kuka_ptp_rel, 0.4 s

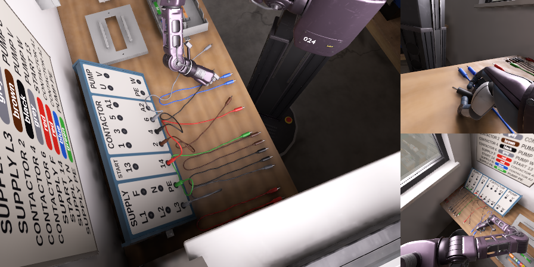R joints -26 83 -26 100 -50 61 89, 155 -312 0, -48 18 -86, 20 98 9, 10, tips 14 23 90, 14 56 91, 5 37 63, -8 34 55, -18 33 50. Torso joints 743. Base. Camera 750 -201 958, -33 -7 -94, -32 95 4

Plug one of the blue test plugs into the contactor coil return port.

GRIP(2.3)
SET_thumb({thumb_x 0.2, thumb_y 5.7, thumb_z -0.6})
SET_index({index_x 1.2, index_y -7.3, index_z 0.3})
